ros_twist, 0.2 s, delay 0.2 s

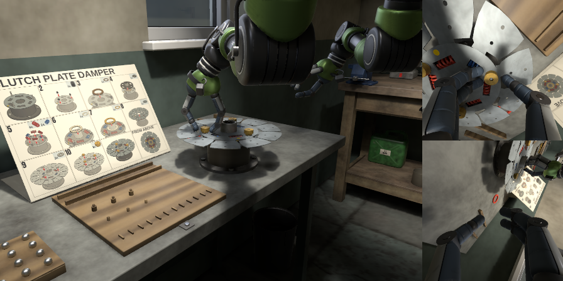R 430 -447 158, 50 70 -52, -2 61 80, 26, tips 0 -23 146, 12 21 147, -12 21 147. L 499 -54 104, 0 0 -100, 85 53 0, 31, tips 0 25 145, 12 -24 146, -12 -23 146. Base. Camera -85 558 347, 64 -70 -32, -74 -67 -1

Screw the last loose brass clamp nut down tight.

right_twist: {linear: {x: 0.000, y: 0.000, z: 0.000}, angular: {x: 0.00, y: 0.00, z: 0.00}}
right_gripper: {position: 0.026}
right_thumb: {thumb_x: 0.000, thumb_y: 0.000, thumb_z: 0.000}
right_index: {index_x: 0.000, index_y: 0.000, index_z: 0.000}
right_middle: {middle_x: 0.000, middle_y: 0.000, middle_z: 0.000}
left_twist: {linear: {x: 0.000, y: 0.000, z: 0.000}, angular: {x: 0.00, y: 0.00, z: 0.00}}
left_gripper: {position: 0.022}
left_thumb: {thumb_x: 0.000, thumb_y: -0.005, thumb_z: 0.000}
left_index: {index_x: 0.000, index_y: 0.005, index_z: 0.000}
left_middle: {middle_x: 0.000, middle_y: 0.005, middle_z: 0.000}
cmd_vel: {linear: {x: 0.000, y: 0.000}, angular: {z: 0.00}}
